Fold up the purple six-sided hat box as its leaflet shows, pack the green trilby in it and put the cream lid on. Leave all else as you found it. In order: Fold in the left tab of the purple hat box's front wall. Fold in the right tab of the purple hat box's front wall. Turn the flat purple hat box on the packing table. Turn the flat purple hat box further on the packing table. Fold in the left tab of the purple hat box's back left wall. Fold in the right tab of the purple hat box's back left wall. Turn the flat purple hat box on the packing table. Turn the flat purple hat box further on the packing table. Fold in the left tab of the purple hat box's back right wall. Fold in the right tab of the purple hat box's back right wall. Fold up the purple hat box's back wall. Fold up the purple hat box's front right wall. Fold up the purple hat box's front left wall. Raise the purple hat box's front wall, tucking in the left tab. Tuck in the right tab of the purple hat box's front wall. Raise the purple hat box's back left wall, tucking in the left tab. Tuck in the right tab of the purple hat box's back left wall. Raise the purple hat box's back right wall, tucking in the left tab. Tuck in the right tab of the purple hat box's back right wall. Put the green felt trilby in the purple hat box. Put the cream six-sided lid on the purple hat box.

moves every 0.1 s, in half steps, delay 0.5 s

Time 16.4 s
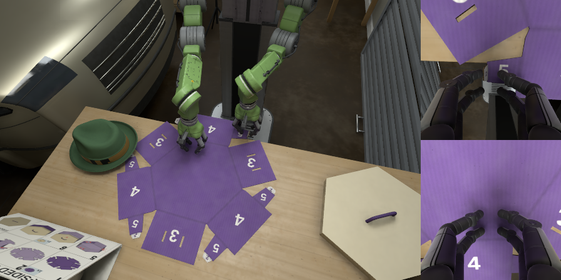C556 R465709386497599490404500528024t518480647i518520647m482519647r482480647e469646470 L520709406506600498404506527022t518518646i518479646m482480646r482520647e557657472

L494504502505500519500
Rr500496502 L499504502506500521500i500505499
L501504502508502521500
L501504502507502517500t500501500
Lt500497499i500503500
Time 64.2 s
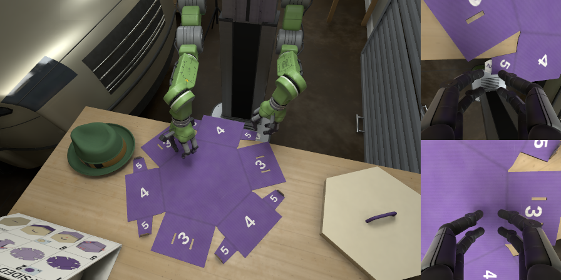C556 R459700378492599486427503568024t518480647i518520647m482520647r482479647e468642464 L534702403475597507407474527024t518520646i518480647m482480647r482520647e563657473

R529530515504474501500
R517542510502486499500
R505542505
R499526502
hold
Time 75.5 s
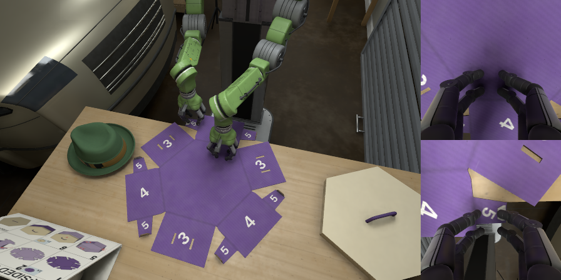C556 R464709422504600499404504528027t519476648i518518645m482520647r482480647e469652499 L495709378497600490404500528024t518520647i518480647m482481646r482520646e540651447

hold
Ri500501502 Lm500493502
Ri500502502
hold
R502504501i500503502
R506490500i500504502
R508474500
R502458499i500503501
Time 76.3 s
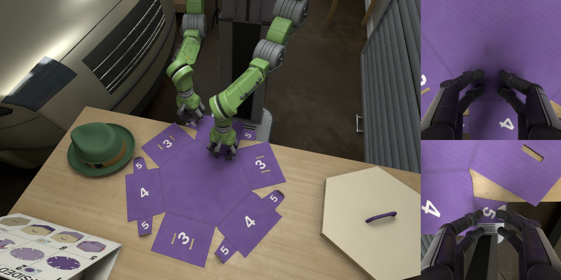C556 R464709423507600497404508528021t519480647i518517646m482520647r482480647e469652500 L495709378497599490404500528024t518520647i518480647m482481646r482520646e540651447

R496456501i500501500 Lm500493503
R494472502i500500499
R498490501i500499499 Lm500492503r500506503
hold
hold
hold
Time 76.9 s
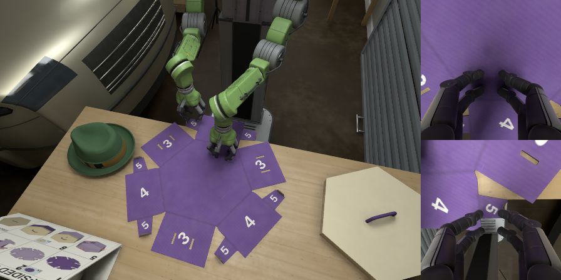C556 R465703423508600497404508528025t519480647i518521648m482520647r482480647e469650500 L495709378497600491404500528024t518520647i518480647m482481646r482520646e540651447

Lr500507502
R502500499
hold
R502500499 Lm500492502
Lr500508502
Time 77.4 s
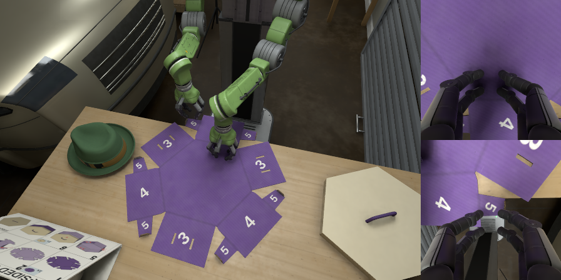C556 R464701423508600497404508528024t519480647i518520647m482520647r482480647e469649500 L495709378497600491404500528024t518520647i518480647m482480647r482519647e540651447

hold
R503500495 L505508505
R504500472491492498500 L510480507498502501500
R508502448482486497500 L519454515497504505500m500492502
R511502437478484496500 L536456525496512514500m500501500r500499500
R512502438476482496500 L555484538496520522500m500506498r500495498
R510506441476484496500 L566502548495524526500r500494498
R510510447478486496500 L563506546494522524500m500504499
R505508467487492498500 L540504530498514515500
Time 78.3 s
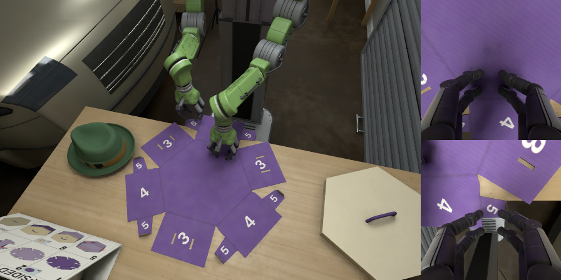C556 R465701420509600496404510525024t519480647i518520647m482520647r482480647e469649498 L496708379497600491404500529024t518520647i518480647m482475648r482524648e541652448

Lm500501500
Lm500501500
hold
R501500502
L503498503
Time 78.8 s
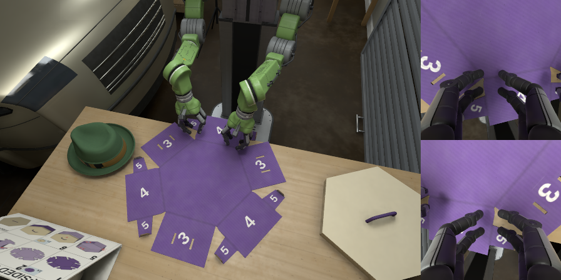C556 R468703403514597479402516509024t519480647i518520647m482520647r482480647e468652492 L508703388477597488411485544024t518520647i518480647m482479647r482521647e555659463

R503498503 L503500503498500501500
R501498504
hold
hold
hold
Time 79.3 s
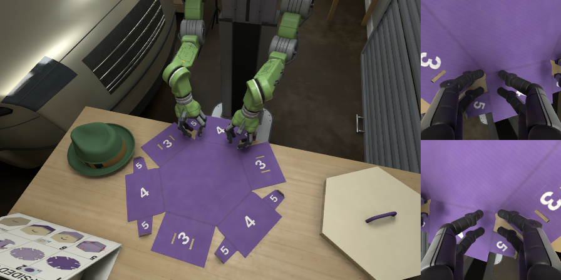C556 R467703401515596477402517507024t519480647i518520647m482520647r482480647e468653492 L509703389475596489413482546024t518520647i518480647m482480647r482520647e556659465

R501510504 L501508504
R502520506 L502518506
R502524508 L502524508
R503522510498498499500 L503522510
R505514519 L505512517
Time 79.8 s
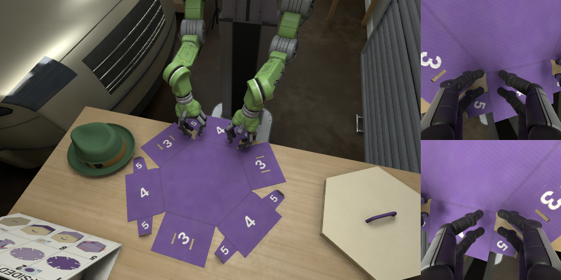C556 R468703401515596477402517507024t519480647i518520647m482520647r482480647e468653492 L510703389474596488413483546024t518520647i518480647m482480647r482520647e557659465

R508504529 L508502529
R512500534 L512500536
R512500534m500501500 L512498536
R509500531 L509500533
R508500527 L508500527
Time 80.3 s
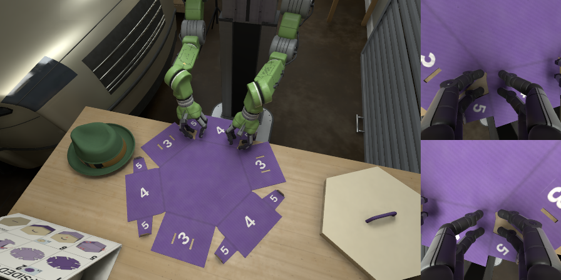C556 R468708403516596476402518506024t519480647i518520647m482520647r482480647e468654494 L510708390474596488413483546024t518520647i518480647m482480647r482520647e557660467

R506500521 L508500521
R504500515 L506500515
hold
Lm500499500
hold
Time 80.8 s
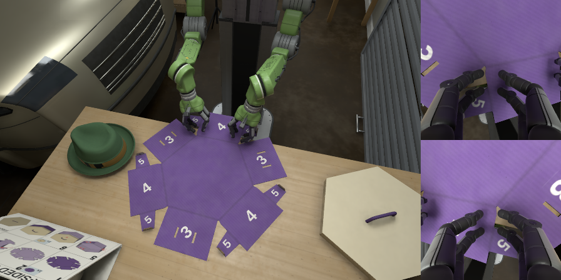C556 R470708411516596476402517506024t519480647i518520647m482520647r482480647e469655502 L512708399474596488413483546024t518520647i518480647m482480647r482520647e561662474

hold
hold
hold
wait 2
R493470504500504500500t500495500i500505500m500506500r500495500 L498464494t500506500i500494500m500494500r500505500
R488444508502508499500t500493500i500507500m500507500r500493500 L496436480499498498500t500507500i500493500m500493500r500507500
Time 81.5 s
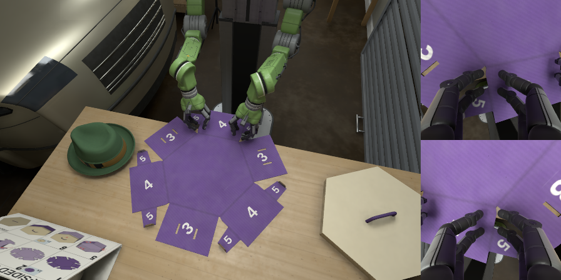C556 R471708413516596476402518506024t519480647i518520647m482520646r482480647e469655505 L513708401474596488413483546024t518520647i518480647m482480647r482520647e562662477

R484454509503518497500 L492446450496496495500r500506500
R482482509503530495500 L488478422493492491500
R479496508502534493500 L485496404491490490500
R476500509502534493500 L484500401491490490500
R475502513504536493500 L485500398491490490500
R475502515504536493500 L486500400491490490500
R475504515502534493500 L487500402489492491500
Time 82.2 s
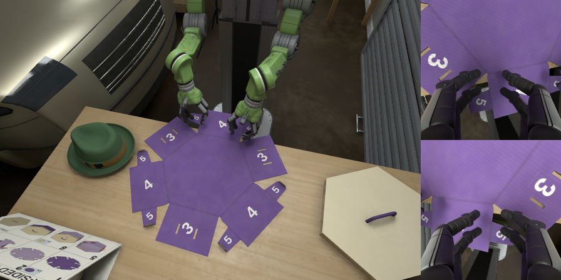C556 R468701415515596476403519516037t519473647i518526647m482526647r482473647e469653505 L512699394477596486412485544037t518527647i518474647m482474647r482526647e559660471

R475504513502534493500 L487500402488492489500
R474502512505534495500 L486500400488490489500
R474502512505534495500 L484500401489490491500
R477504513502536493500 L484502401489490491500
R475504513502536493500 L486504406490492493500
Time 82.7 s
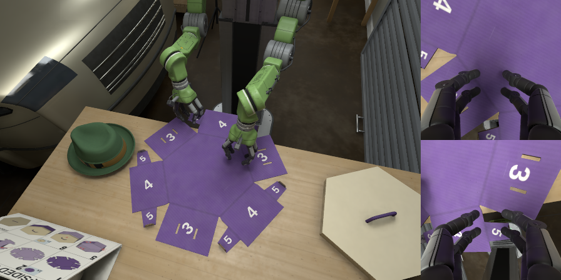C556 R462701417513596474415524547038t519473647i518527647m482527647r482473647e469654508 L509700366488597478407497537038t518527647i518473647m482473647r482527647e549654451

R475502513503534495500 L492522442491496496500
R475502513505534495500 L497540482
R477502515504534493500 L501542504
R477500513502534493500 L501526504498500501500
R475502513503536495500 L503514503
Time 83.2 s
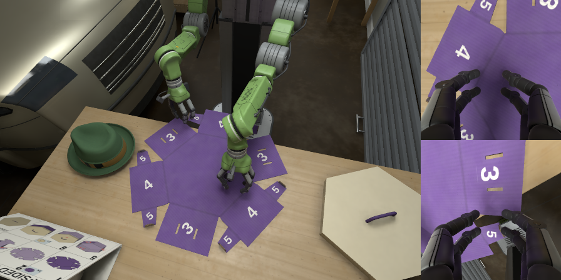C556 R455702420511596473437528572038t519473647i518527647m482527647r482473647e470655510 L505701339500596471405509529038t518527647i518473647m482473647r482527647e539640429

R476504511503532495500
R485502504503520497500
R496500501
Lr500502502
hold
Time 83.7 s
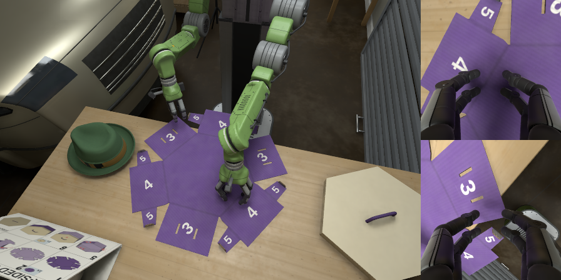C556 R448703424508596473465528589038t519473647i518527647m482527647r482473647e470656511 L504708334501595468404510528038t518527647i518473647m482473647r482526646e536634422

Lr500503502
Lr500503502
R501500498
hold
Lr500503503
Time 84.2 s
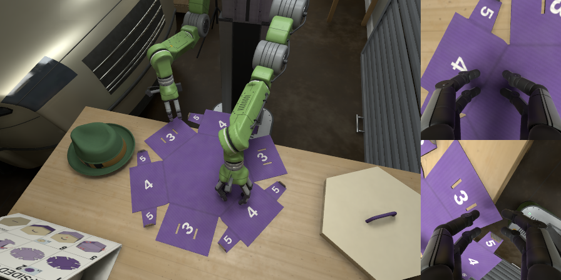C556 R445704425506596473477527593038t519473647i518527647m482527647r482473647e470656511 L504708334501595468404510528038t518527647i518473647m482473647r482526646e536634422

R502498499 Lr500504503
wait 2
R502516501495500497500
R502534501489500497500 Lr500505502
R503542503487502498500e512504526
R502538499489502497500e510502520
R510524485e501504502
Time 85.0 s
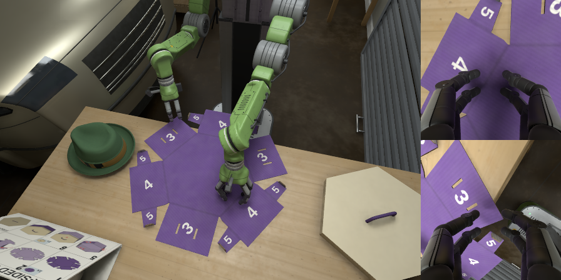C556 R445703424506596473476527593038t519473647i518527647m482527647r482473647e470656511 L504707334500595468404510528038t518527647i518473647m482473647r482526647e536634422

R518504468498498501500
R517468472498494501500 Lr500506502
R515438485498488501500
R517430493501478502500
R524434489502468501500i500498499
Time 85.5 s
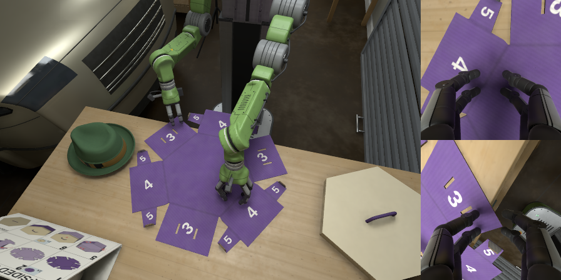C556 R445712424509594466478535591038t519473647i518527647m482527647r482473647e472657515 L504707334500595468404510528038t518527647i518473647m482473647r482526647e536633422

R529440484504462501500i500496499 Lr500507502
R533444476507462502500 L504516505
R539448470507462504500i500494499
R541450463507464504500 Lr500508503
R543458454507472504500i500493499
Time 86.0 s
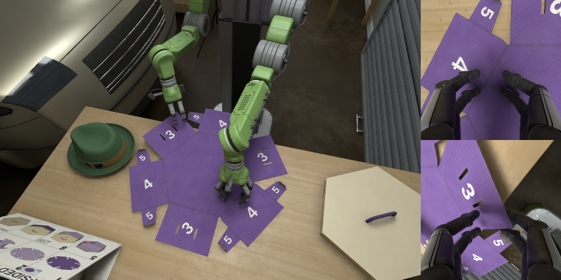C556 R450701419512593466467536587041t519473647i518530647m482527647r482473647e470656511 L504707333500595468404510528038t518527647i518473647m482473647r482526646e536633422

R543466448508482506500 Lr500509503
R544476442506490507500i500493499
R543484438506494507500
R542494434506496507500i500494499 Lr500509503
R540504437505498505500
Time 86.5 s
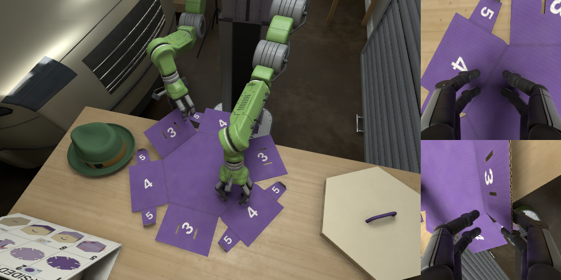C556 R459688412519595477439530574041t519473647i518530647m482527647r482473647e467650499 L504707333501595468404510528038t518527647i518473647m482473647r482525646e536633422

R538514437504500505500i500496499 Lr500510502
R539522439504500505500
R538534445503500503500i500497499
R536542450501500504500
R530550458i500498499
